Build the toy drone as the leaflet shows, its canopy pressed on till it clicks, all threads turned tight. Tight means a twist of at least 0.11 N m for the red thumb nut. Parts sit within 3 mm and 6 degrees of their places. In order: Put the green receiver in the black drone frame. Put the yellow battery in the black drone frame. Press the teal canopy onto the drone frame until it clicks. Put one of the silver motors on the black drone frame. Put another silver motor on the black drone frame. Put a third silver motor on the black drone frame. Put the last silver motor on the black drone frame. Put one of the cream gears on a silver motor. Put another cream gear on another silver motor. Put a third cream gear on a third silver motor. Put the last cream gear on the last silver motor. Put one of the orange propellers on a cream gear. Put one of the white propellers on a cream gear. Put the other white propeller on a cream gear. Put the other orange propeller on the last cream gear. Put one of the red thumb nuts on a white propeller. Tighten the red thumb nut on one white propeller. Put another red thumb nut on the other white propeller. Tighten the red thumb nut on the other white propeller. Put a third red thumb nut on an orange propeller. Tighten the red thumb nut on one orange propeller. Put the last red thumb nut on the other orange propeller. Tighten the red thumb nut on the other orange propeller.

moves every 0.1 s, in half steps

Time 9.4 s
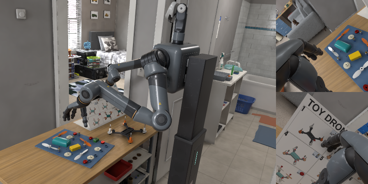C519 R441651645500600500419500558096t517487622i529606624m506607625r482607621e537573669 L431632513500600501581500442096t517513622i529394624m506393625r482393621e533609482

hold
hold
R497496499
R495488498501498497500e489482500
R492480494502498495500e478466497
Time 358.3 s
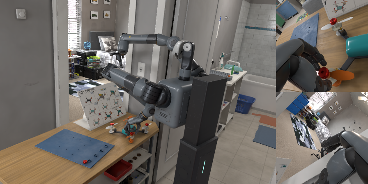C519 R469587679511590542470463588096t517487622i529606623m506607625r482607621e559538623 L504684582500600500600500501032t517477623i526428625m506428624r487459562e464581571

L500500500500478500500r500501504
L500500500
Lr500500501
Lr500500501
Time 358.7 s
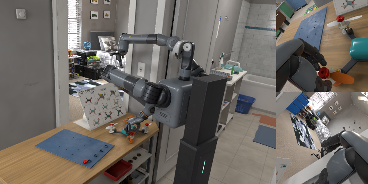C519 R469587679511590542470463588096t517487622i529606623m506607625r482607621e559538623 L504684583500600500599500511032t517478623i526428625m506429624r487460566e464583571

Lt499498501i500504500m500502501
L498498501t499493501i499509500m500508501
L497498502502502499500t500489500i499511500m500511500
L497500502t501488497i500506498m500506498r500500499
L498500501500502500500t503476492i499512496m500510495r500500497
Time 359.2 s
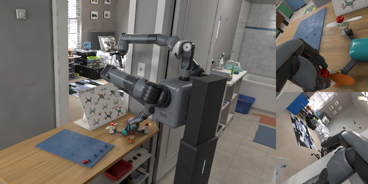C519 R469587679511590542470463588096t517487622i529606623m506607625r482607621e559538623 L503684583500600500600500510018t517471624i525436625m506436625r487460567e463582570

Lt504465484i499517493m500515492
L501498502500502500500t505463482i498520492m500517491r500500497
L501498502500502500500t505463481i498521492m500518491r500500497
L500498500500504500500t506462480i498523491m500521490r500500497
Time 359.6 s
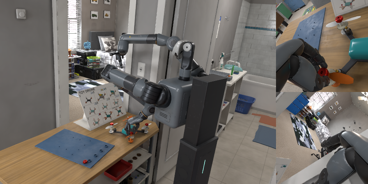C519 R469587679511590542470463588096t517487622i529606623m506607625r482607621e559538623 L503684583500600500600500508015t516468623i525436624m506436624r487460563e464582570

L500498500500510500500r500500497
L500500500500516500500t505464482i498522492m500520491r500500497
L502500499500526500500t505466483i498521492m500519491
L502498499498534501500t505468485i498519493m500517492r500499498
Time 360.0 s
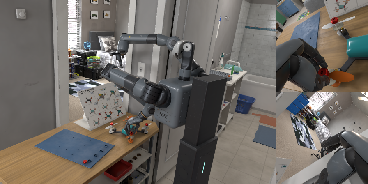C519 R469587679511590542470463588096t517487622i529606623m506607625r482607621e559538623 L503684583500600500600500496015t517468623i525436625m506436624r487460559e464580570

L502498499498536501500t504470487i499518493m500516493r500499498
L500498500500536500500t503472488i499517494m500515494
L501498502500538500500t502473489m500514494r500499499
L502498499499538503500t501474489i499516494m500513494
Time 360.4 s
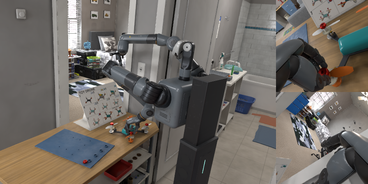C519 R469587679511590542470463588096t517487622i529606623m506607625r482607621e559538623 L503684583500600500595500468015t519468623i525436625m506437624r487459557e465575570

L502498499499538503500t500475490m500512495r500498499
L500498500500536500500t499475490
L498498501500530500500t498474489i499518494m500512494
L499498498500522500500t498473489
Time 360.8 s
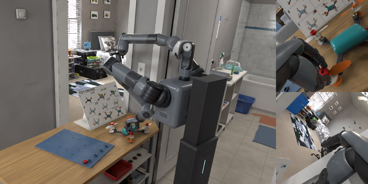C519 R469587679511590542470463588096t517487622i529606623m506607625r482607621e559538623 L503684583500600500584500445015t520468623i525435625m506438624r486457556e466571570

hold
Lt498472488i499519493m500513494
hold
hold
L501498502500500500500t498485495i499510497m500507497
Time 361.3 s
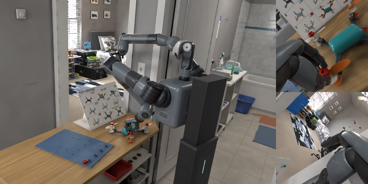C519 R469587679511590542470463588096t517487622i529606623m506607625r482607621e559538623 L503684583500600500581500442015t520468623i525435625m506438624r486457556e466570569

L502498503500494500500t501500500i500500501m500501500
L504498502500482500500t500501500i500499500m500499500
L504500502500470500500t500501500i500498500m500498500
L501500502500466500500t500501499i500498499m500498499
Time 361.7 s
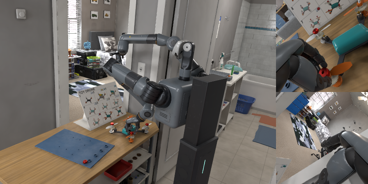C519 R469587679511590542470463588096t517487622i529606623m506607625r482607621e559538623 L504684583500600500588500453020t520471623i525433625m506436625r486457556e466572570

L501500502500466500500t500501500i500497500m500498500
L500500500500466500500t499507500i501494500m500493500r500502504
L500500500502470499500t498507500i500496500r500501505
L500500500502482499500t498505500r500501505
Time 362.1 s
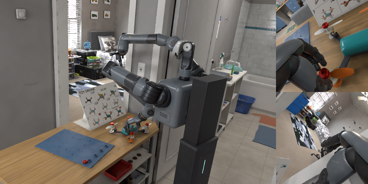C519 R469587679511590542470463588096t517487622i529606623m506607625r482607621e559538623 L504683583500600500598500478032t519477623i526428625m506429624r487458560e465577571

Lr500501506
Lt499500500
Lr500501504
Lt499497500i500503500m500503500
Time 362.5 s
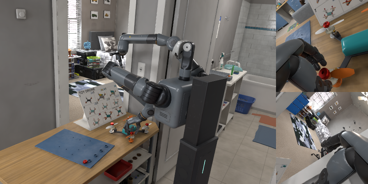C519 R469587679511590542470463588096t517487622i529606623m506607625r482607621e559538623 L504684583500600500598500479033t517478623i526428625m506428624r487459566e465578571

L501500502t499492500i499509500m500508500
L500500504t500489500i499511500m500512500r500500501
L500500504500502500500t500496499i500503499m500502499
Lt502483495i499509497m500507497r500500498
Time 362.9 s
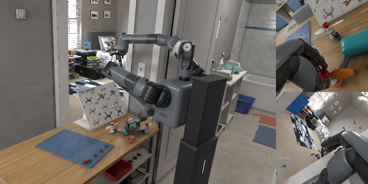C519 R469587679511590542470463588096t517487622i529606623m506607625r482607621e559538623 L504684584500600500598500479019t516472624i525436625m506436625r487460567e465577571

L501500502500502500500t504468486i499516493m500514492r500500497
Lt506460481i498520492m500519491
L500498500500502500500t506462481r500500497
Lt506462481i498520492m500520491r500500497
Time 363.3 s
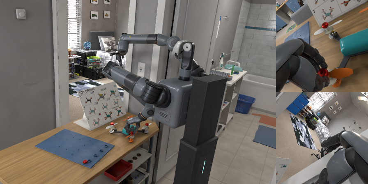C519 R469587679511590542470463588096t517487622i529606623m506607625r482607621e559538623 L504684584500600500597500477015t516468622i525437624m506436624r487459563e465577571

L500500500500508500500
L500500500500516500500r500500497
L500498500498524501500
L500498500498532501500t506464482m500519491r500499497
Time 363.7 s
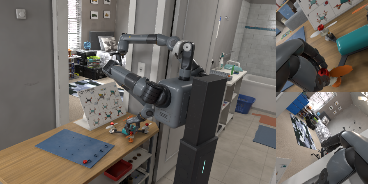C519 R469587679511590542470463588096t517487622i529606623m506607625r482607621e559538623 L504684584500600500593500464015t518468623i525437624m506437624r487459559e465575571

L500498500500534500500t504465483i498519493m500518492
L502498499500534500500
L500498500500528500500t501466484m500516492r500499498
L500498500500520500500t500467485
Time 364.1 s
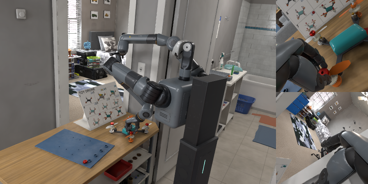C519 R469587679511590542470463588096t517487622i529606623m506607625r482607621e559538623 L504684583500600500583500444014t521468623i525436624m506437624r487458557e466571569

L500498500498512501500t499468486i498519493m500515493r500499499
Lt498469486
hold
Lt497470486i499518493m500514493
L502500499502500499500t497477491i499514495m500511495
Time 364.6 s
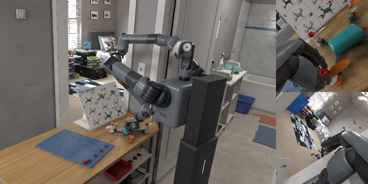C519 R469587679511590542470463588096t517487622i529606623m506607625r482607621e559538623 L503684583500600499581500442014t521468623i525436624m506437624r486457557e466570569

L502500499502492499500t499492498i500505499m500504499
L500498500500482500500t500501500i500499500m500499500
L500498500500476500500t500501500i500499500m500499500
L502500499500476500500t500501500i500498500m500498500
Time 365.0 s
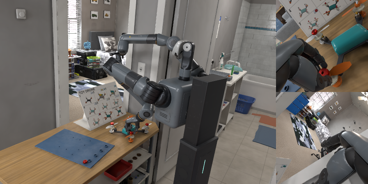C519 R469587679511590542470463588096t517487622i529606623m506607625r482607621e559538623 L503684584500600500588500452019t521470623i525434625m506435624r486457557e466572570

L502496499500480500500t500501500i500498500
L502490499500484500500t500506500i501495500m500495500r500501502
L500484500500490500500t498507500i501493499m500493499r500501505
L500480500500494500500t497506500i500495500m500494500r500501505
